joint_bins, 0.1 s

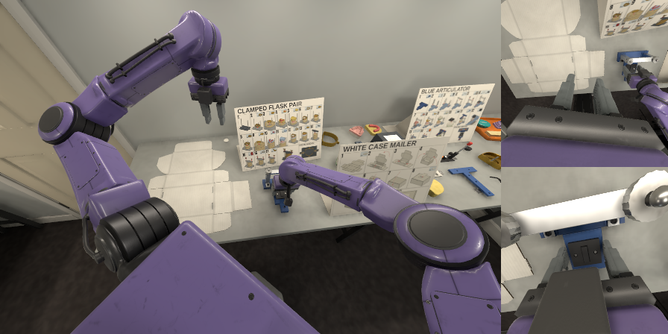R joints 97 -16 55 65 -56 -61 51, 484 155 37, 13 11 -99, 67 -74 0, 63. L joints 153 81 53 110 -16 -143 -66, 403 401 350, 0 0 -100, 47 -88 0, 35. Torso joints 814. Base. Head 37 52. Camera 111 45 673, 50 37 -79, 60 -80 0

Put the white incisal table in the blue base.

138 135 130 140 131 127 130 170 121 126 125 120 118 139 133 107 128 128 128 128 128 128
